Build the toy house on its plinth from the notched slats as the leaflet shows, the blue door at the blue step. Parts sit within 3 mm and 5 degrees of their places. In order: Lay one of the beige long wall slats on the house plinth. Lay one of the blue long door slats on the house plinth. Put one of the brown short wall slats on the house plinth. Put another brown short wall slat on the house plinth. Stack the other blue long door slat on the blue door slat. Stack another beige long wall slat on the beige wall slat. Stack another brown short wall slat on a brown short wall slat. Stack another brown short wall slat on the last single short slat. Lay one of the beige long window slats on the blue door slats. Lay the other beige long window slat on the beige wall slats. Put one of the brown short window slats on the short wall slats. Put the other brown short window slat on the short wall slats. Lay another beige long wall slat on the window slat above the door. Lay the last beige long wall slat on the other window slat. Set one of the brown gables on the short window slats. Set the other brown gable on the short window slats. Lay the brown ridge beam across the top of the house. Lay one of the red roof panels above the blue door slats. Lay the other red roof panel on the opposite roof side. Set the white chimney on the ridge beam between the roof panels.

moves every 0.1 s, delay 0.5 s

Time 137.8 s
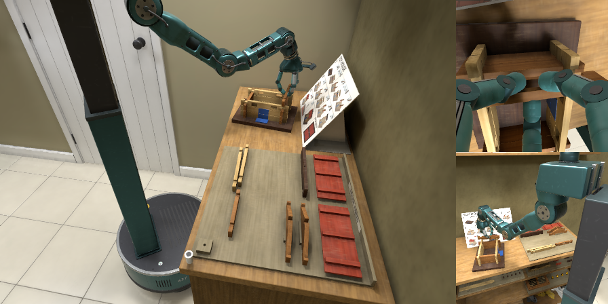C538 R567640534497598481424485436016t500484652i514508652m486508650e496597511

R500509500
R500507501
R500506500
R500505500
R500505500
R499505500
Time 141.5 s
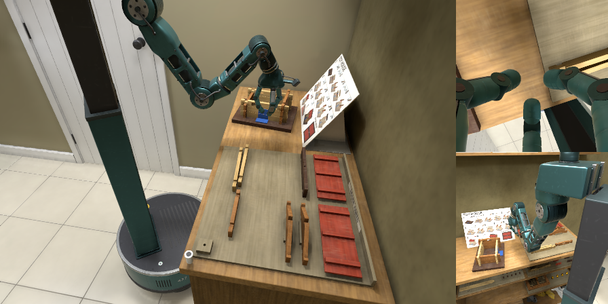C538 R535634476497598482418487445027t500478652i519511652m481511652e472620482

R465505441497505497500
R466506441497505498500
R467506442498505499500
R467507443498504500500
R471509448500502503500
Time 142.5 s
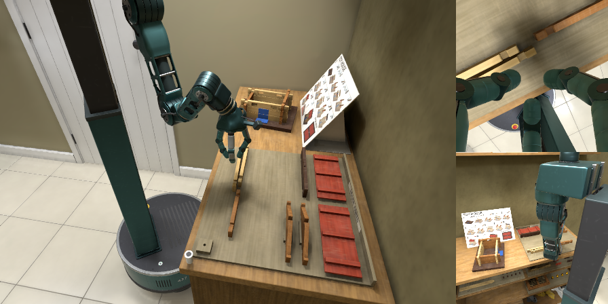C538 R500640415504597478409494459027t500478652i519511652m481511652e451623462

hold
hold
hold
B500500501
B500500508
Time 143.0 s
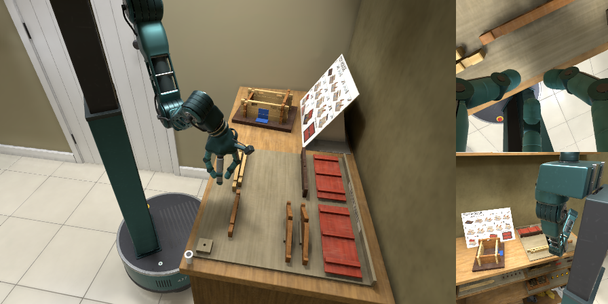C538 R493646403495598482411488456027t500478652i519511652m481511652e452620455

B500500522
R500500501 B500500540
B500500554
B500500565
B500500572
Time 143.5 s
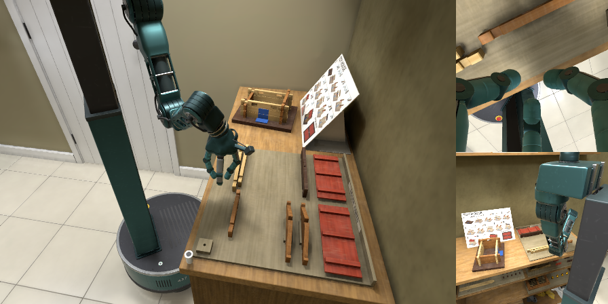C538 R494646403495598482411487456027t500478652i519511652m481511652e452620456

R500500501 B500500575
B500500573
B499500568
B499500560
B499500548
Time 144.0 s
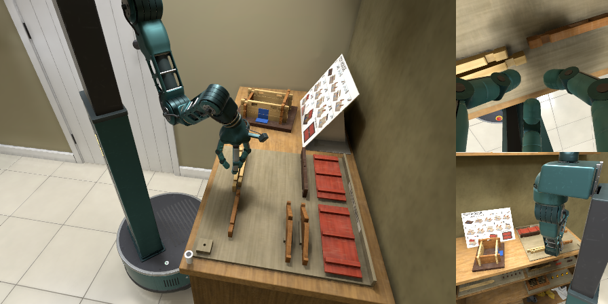C538 R507646420499598481421487440027t500478652i519511652m481511652e456620463

B500500532
R500500499 B500500515
R500500498
hold
hold
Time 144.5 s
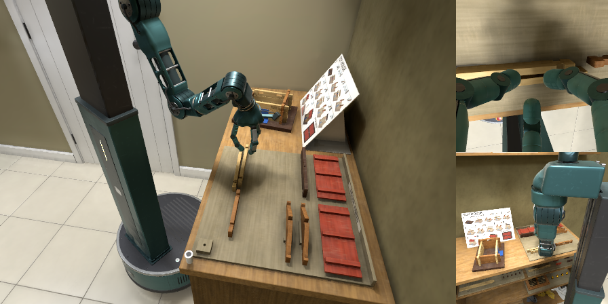C538 R518646443503598481437487423027t500478652i519511652m481511652e459620473

hold
hold
hold
R497497491499503496500
R494494479498505492500
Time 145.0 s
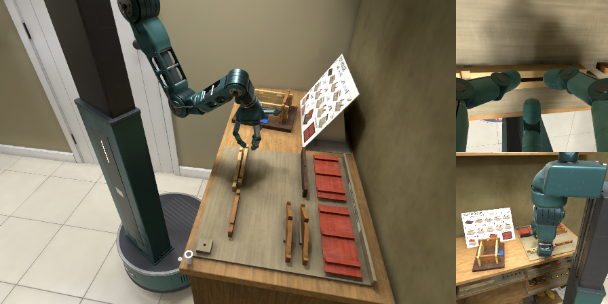C538 R519646445504598481439487422027t500478652i519511652m481511652e459620474

R490497464498505493500
R488502451498504497500
R486509441499503501500
R486513437500501505500
R486515435502499508500
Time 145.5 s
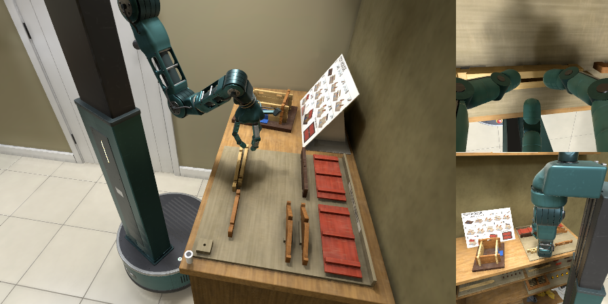C538 R518645441508598480436490424027t500478652i519511652m481511652e457621473

R486516437503497509500
R486517444502498507500
R488517453501499504500
R492516467500500502500
R495514479500500501500
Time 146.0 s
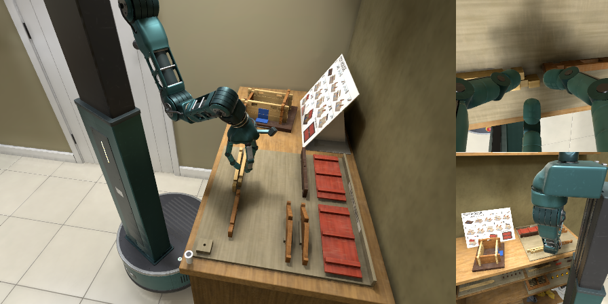C538 R512649412504598480434488426027t500478652i519511652m481511652e458614458

R498509491
hold
hold
hold
hold
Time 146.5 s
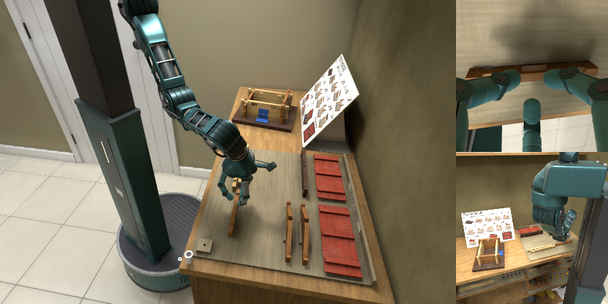C538 R506658390497599483436485425027t500478652i519511652m481511652e461602443

hold
R499507499
R498513498500501500500
R497516499
R499514499
R499511500
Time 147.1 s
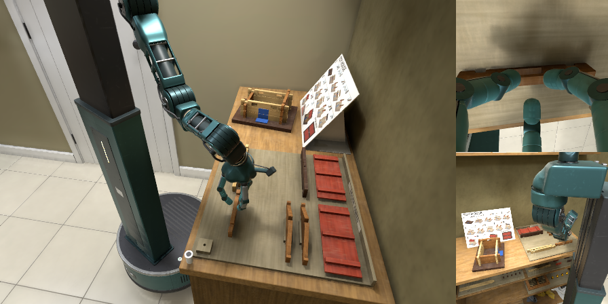C538 R506659390497598483436485425027t500478652i519511652m481511652e461602442

R499506500
R499503501
hold
R500500500
hold
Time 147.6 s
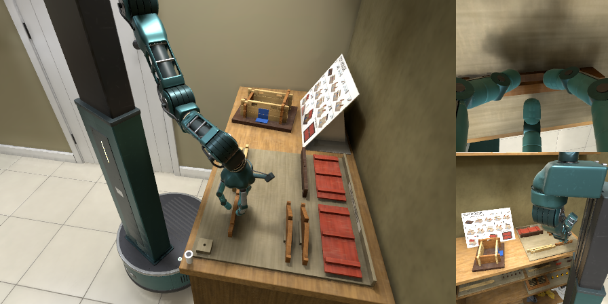C538 R505665389497599483435485425027t500478652i519511652m481511652e461602442

hold
Rt500504500i496498500m504498500
Rm508495496
hold
Rm508496496
Rt500502500i498499500m508496496
Ri497498500
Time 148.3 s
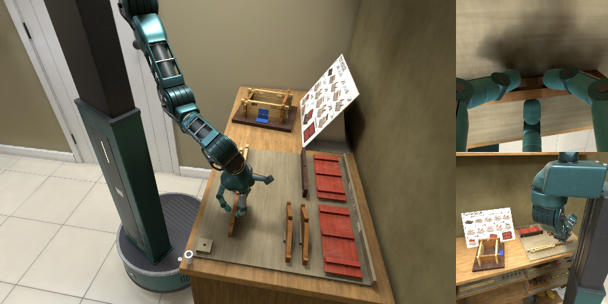C538 R505666389497598483435485425027t500478652i519511652m481511652e461602442

Rt500503499
Rt500504498i496497499
Ri495497498
Rt500504497
hold
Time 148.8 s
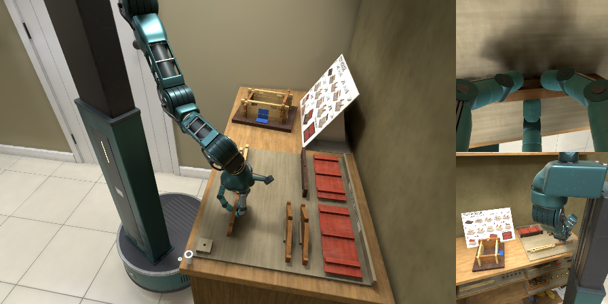C538 R505666389497598483435485425019t500481653i516510653m487508650e461602442

hold
R500496500
R500492500
R500486500
R500482500
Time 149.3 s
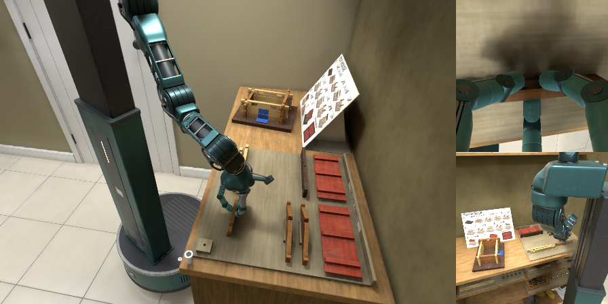C538 R505666389497598483435485425017t500483652i515509653m486508650e461602442

R500481500
R500484500
R500490500
hold
hold
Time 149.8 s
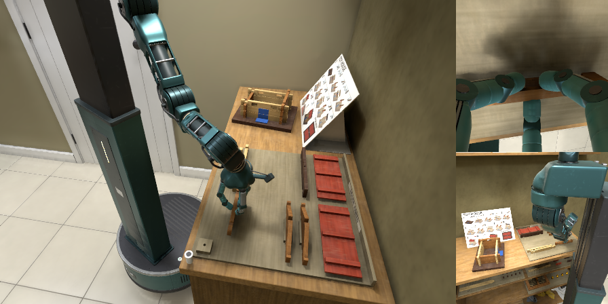C538 R505662389497598483435485425017t500483651i515509653m486508650e461602442

hold
R504493508
R509486517
R516482530500501500500
R521483541
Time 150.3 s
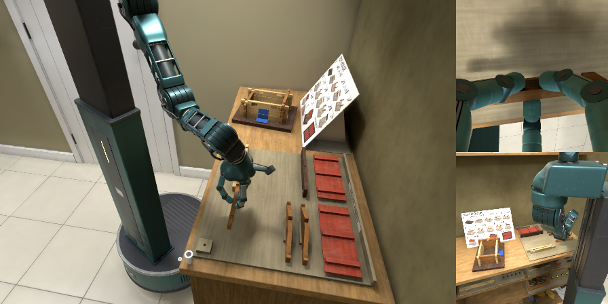C538 R505657389497598483435485425017t500483651i515509653m486508650e461602442

R525485552499502499500
R526487558499503498500
R524488562499502498500
R523489562500502499500
R521490563
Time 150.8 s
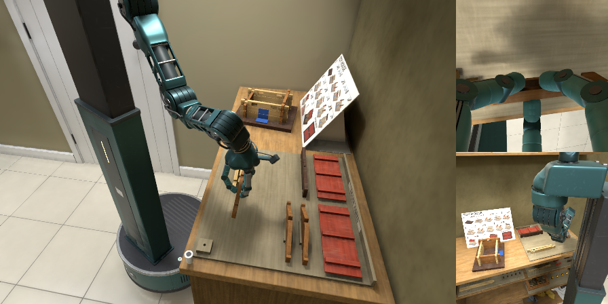C538 R511650400497598483435485426017t500483651i515509653m486508650e463606449

R520489563500501500500
R517489563500501500500
R516489564
R513489564500502499500
R511489565
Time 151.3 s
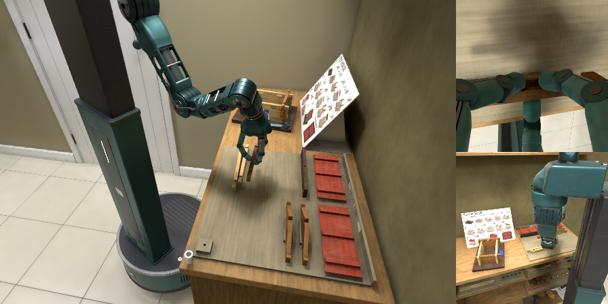C538 R523644431499598481432485429017t500483651i515509653m486508650e466615466

R509489566500502499500
R508489566
R505490566500502499500
R504489566
R501490566500502499500
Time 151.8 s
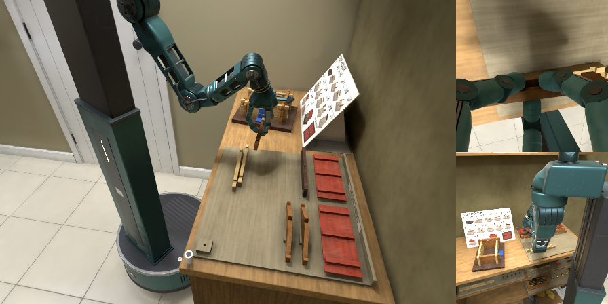C538 R531638465499598480430485430017t500483651i515509653m486508650e468618481

R499490566500502499500
R496494566500502499500
R495498566499501499500
R493503566499501499500
R491507564500502499500
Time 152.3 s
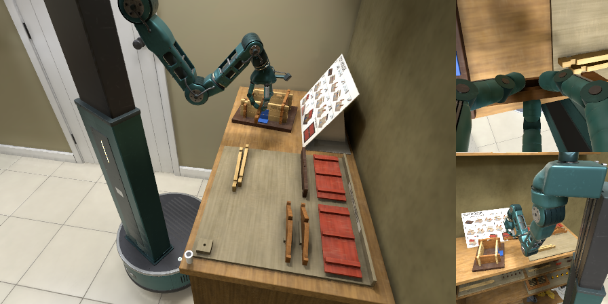C538 R533633499500598479427485433017t500483651i515509653m486508650e471618497

R491512557
R491514547500501498500
R493515533
R496514520
R498509509
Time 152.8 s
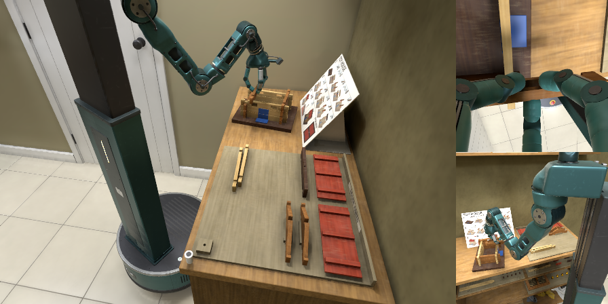C538 R530633532500597478425485435016t500483651i515508653m486508650e470616513

hold
hold
hold
R500504500501501501500
R501508500
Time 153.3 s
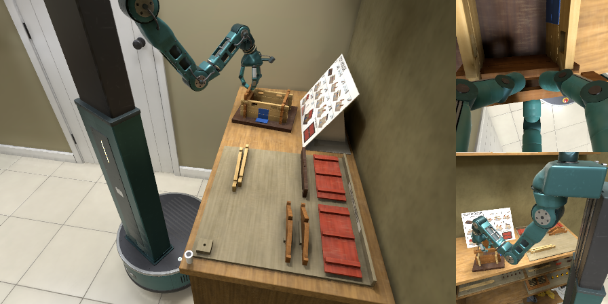C538 R527640548502597477424486436016t500483651i515508653m486508650e466616519

R501509500500501501500
R501508500
R500506500
R499506500
R500505500
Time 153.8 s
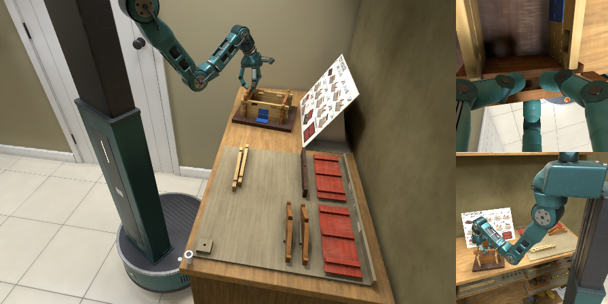C538 R527641548501598478424486437016t500483651i515508653m486508650e465617519

R500504500
R500503500
hold
hold
hold
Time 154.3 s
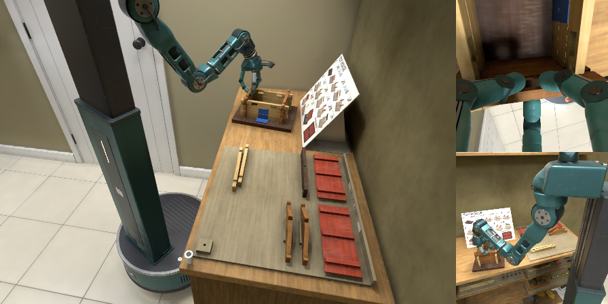C538 R527645548500598478423486437016t500483651i515508653m486508650e464617518

Rt500499501i501500500m504498498
Rt500501500i499500500m501500500
Rt500499500i501500500m499500500
Rt500499499i501501500m499501500
Rt500498500i502501500m499501500
Rt500498500
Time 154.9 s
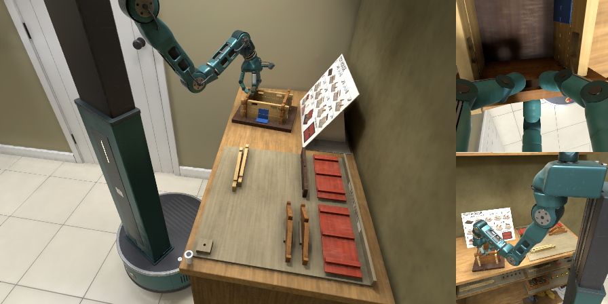C538 R527645548500598478424486437016t500483651i515508653m486508650e464618518

Rt500498500i502501500m499501500
Rt500494500i507504499m494503500
Rt500494501m494503501
Rt500495501m495503502
Rt500497501
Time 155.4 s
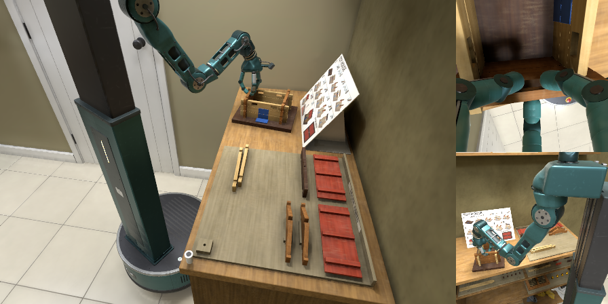C538 R527645548500598478423486437021t500481651i516510653m484509650e464618518

hold
hold
R501490500
R501481499
R501477500
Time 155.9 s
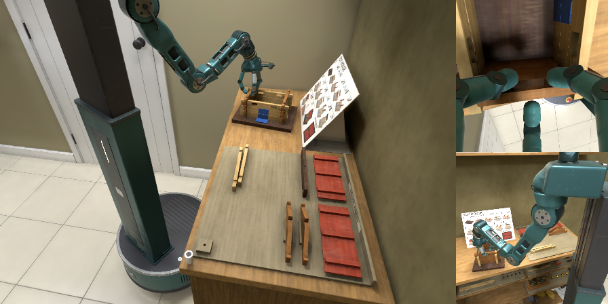C538 R527645548500598478423486437036t500474652i523513652m477513652e464618518

R500480500
R500488500
hold
hold
R500500500
R500499499t500502500i498499500m502499500
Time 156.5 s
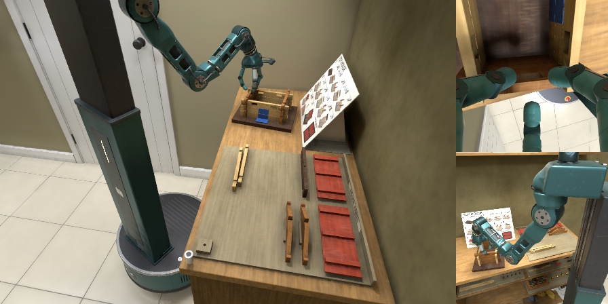C538 R527639548500598478423486437037t500473652i524514652m477513652e467615520

R498494491500501500500t500504500i496498500m503498500
R496489481501503499500t500502500i499499500m501500500
R494488466502506499500t500504499i495497498m505497498
R492491453502509499500t500501500i498499500m501499500
R490496443502511498500t500503499i496498499m504498499
R488501438503511498500t500507497i491495496m509495496
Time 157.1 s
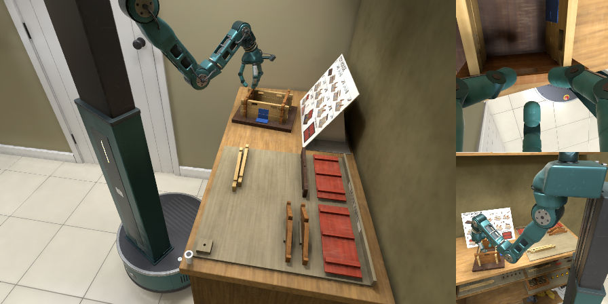C538 R527636547500598478423486437033t500475652i522513652m479512652e468615520

R487507436503511498500t500501500i499500500m501499500
R488511435502512499500t500497502i503502502m497502502
R488513435502512499500
R489514436502512499500t500498501
R488514437502512499500
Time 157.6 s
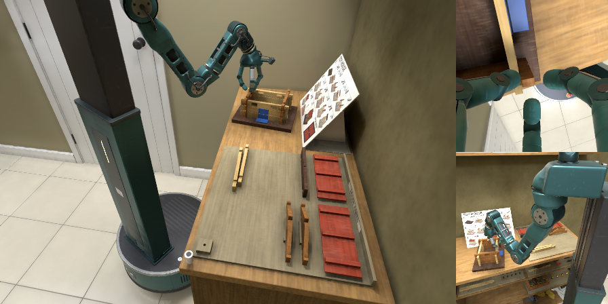C538 R523632523501599483414492449021t500480651i516509651m484509651e463620508

R488513436502512498500
R488513436502512498500
R488514436502512499500
R489513436502512499500
R489513436502512499500
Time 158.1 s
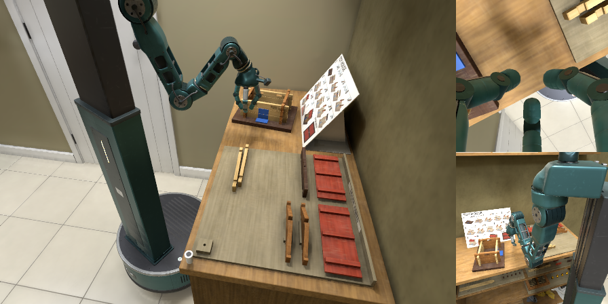C538 R517639490500599488405496468027t500478653i519511652m481511653e452626494

R489513436502512499500
R488513436503512500500
R488514436503512500500
R489515438502511500500
R490517445501510500500
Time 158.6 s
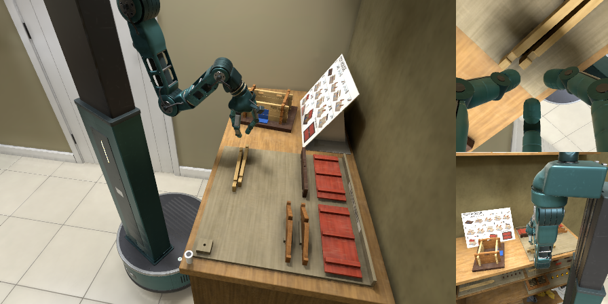C538 R511645457500600494401499489027t500478653i519511652m481511653e447626485

R492518455501508500500
R494517469500506500500
R496514481500504500500
R498508492
R500503498
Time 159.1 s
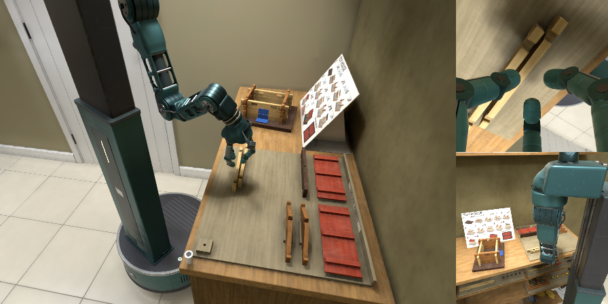C538 R505653425500600499400500509027t500478653i519511652m481511653e448623472

hold
hold
hold
hold
R502506500
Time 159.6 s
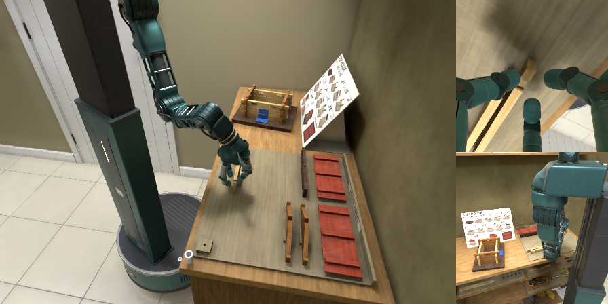C538 R503659415500600500401500516027t500478653i519511652m481511653e449622468

R504513500500500499500
R503518501
R501517501
R500514501
R499511500
R498506500499500500500
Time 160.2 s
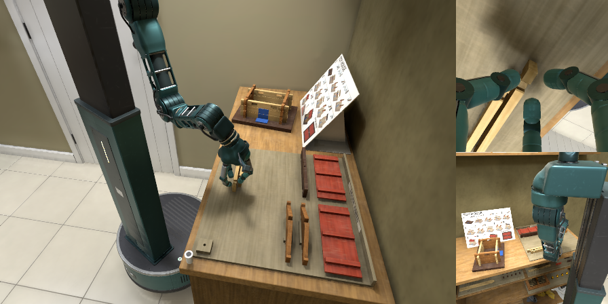C538 R504662415500600500401500516027t500478653i519511652m481511653e448622469

R497503500
R494501501
R491500502
R487500504
R485500504
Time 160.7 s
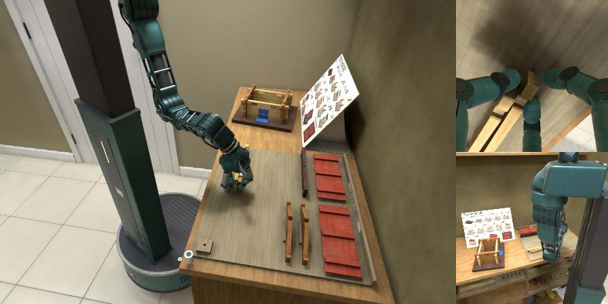C538 R504668416500600500401500516027t500478653i519511652m481511653e447623470

R484500505
R485500505
R487500505
R491500504
R495500502
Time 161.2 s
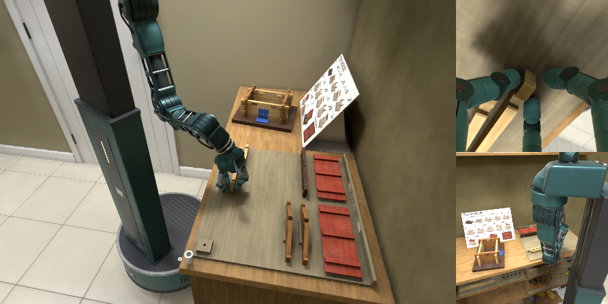C538 R499668417500600499401501516027t500478653i519511652m481511653e444624473

hold
hold
hold
R501488500
R502477503500501500500
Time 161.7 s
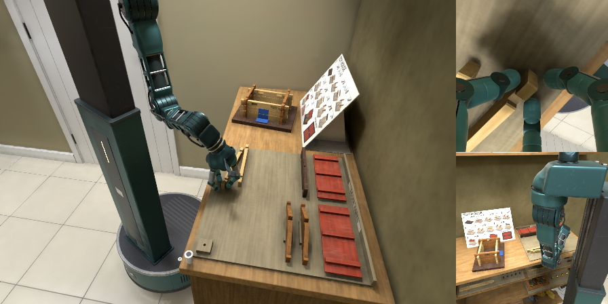C538 R493668419500600499401501516027t500478653i519511652m481511653e441626476

R508473517500505500500
R514477534501509500500
R518486545501511500500
R518494546500511501500
R515501537500509501500
R510504524500507500500
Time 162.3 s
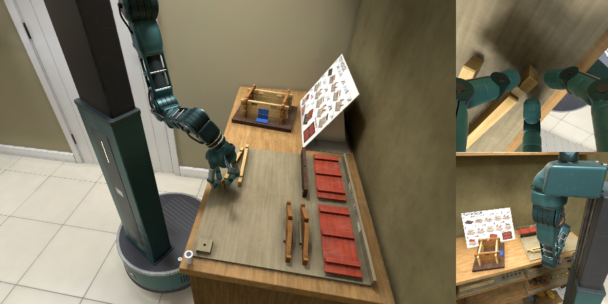C538 R494662420501600499401501517027t500478653i519511652m481511653e442626476

R505504512
hold
hold
hold
R501507500501500500500
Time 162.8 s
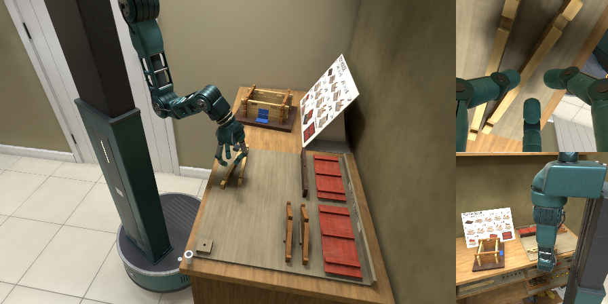C538 R502658440499600500406500534027t500478653i519511652m481511653e440628486

R502513501
R501516501
R501514500
R501510500
R501507500
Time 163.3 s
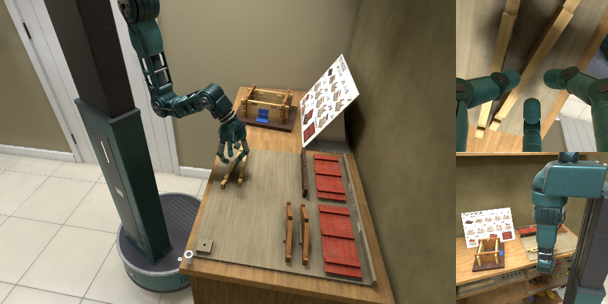C538 R503659442500600500407500536027t500478653i519511652m481511653e439628486

hold
hold
hold
Rt500507500i496498500m504498500
Rt500510497
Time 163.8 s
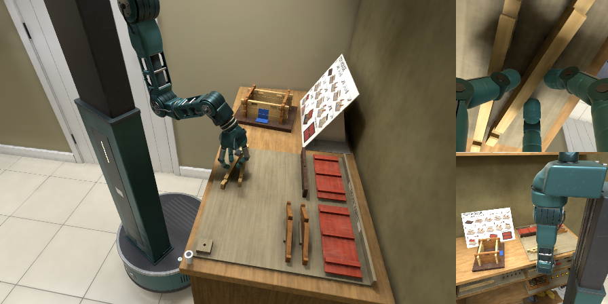C538 R504666442500600500407500536027t500478653i519511652m481511653e438628487

Rt500510497
Rt500511496
Ri496498499m503498499
Ri495497498m505497498
Rt500509496i493496498m506497497
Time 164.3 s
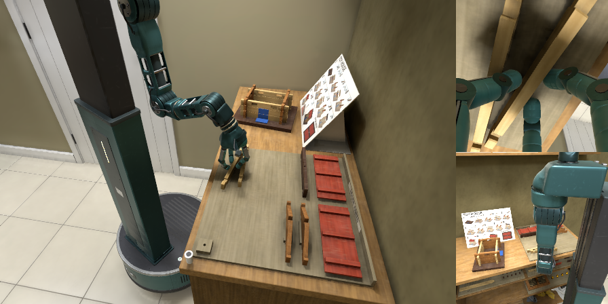C538 R504666442500600500407500536021t500483652i517510653m483510653e438628487

Ri493496497m506496497
Ri492496497m507496497
hold
hold
R500497500
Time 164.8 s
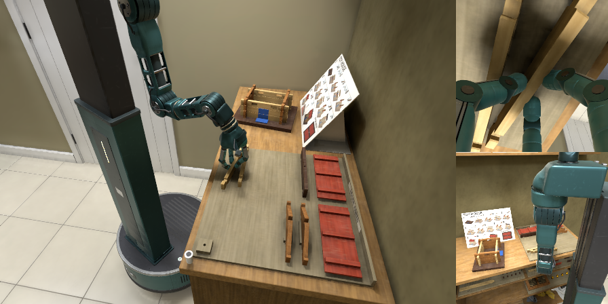C538 R504666442500600500407500536019t500486652i517510653m483510653e438628487

R500492500
R500486500
R500482499
R500481499
R500483500
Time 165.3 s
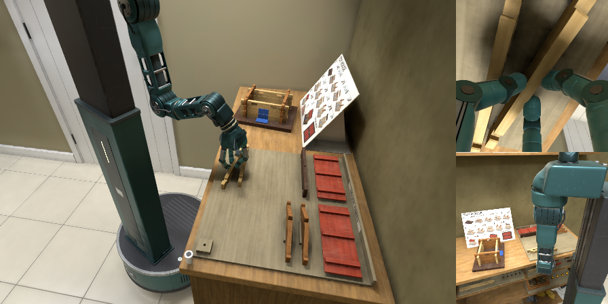C538 R504666442500600500407500536017t500485652i516509653m484509653e438628487

R500490501
hold
hold
hold
R503492506500496500500
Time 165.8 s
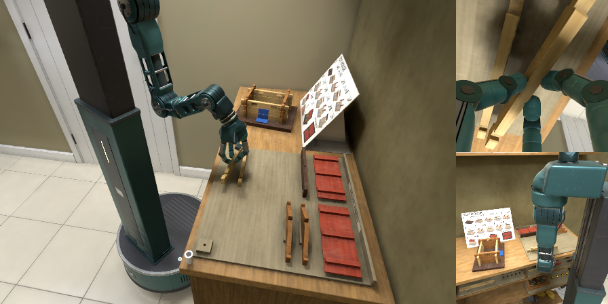C538 R504658442500600500407500536017t500485652i515509653m484509653e440627486

R507484515500492500500
R513478529500485500500
R517478540500479500500
R521478549500473500500
R524478555500470500500
R526479558500468501500
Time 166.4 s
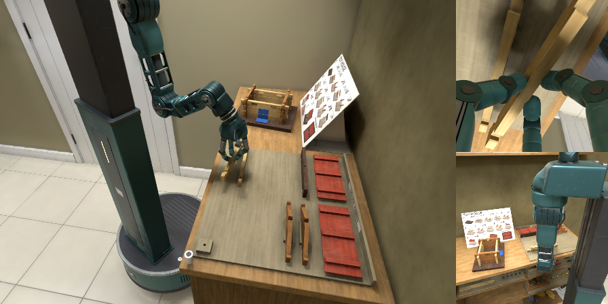C538 R504655444500600500405500532017t500485652i515509653m484509653e442627485

R526480559500468501500
R526481559500467500500
R526481559501468500500
R526480559501468501500
R526481559501468501500
